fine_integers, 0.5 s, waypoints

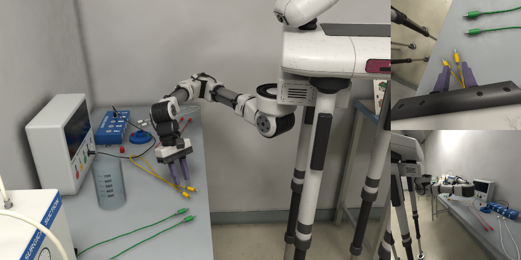R 517 197 58, -27 20 -94, 62 79 -1, 27. Base. Camera 254 1060 688, 21 -87 -45, -97 -23 -2
51743,19735,5791,-9201,-26554,-1413,2748,0,0,0

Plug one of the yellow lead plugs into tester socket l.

50478,20984,1473,-9196,-26597,-1518,2748,0,3,1
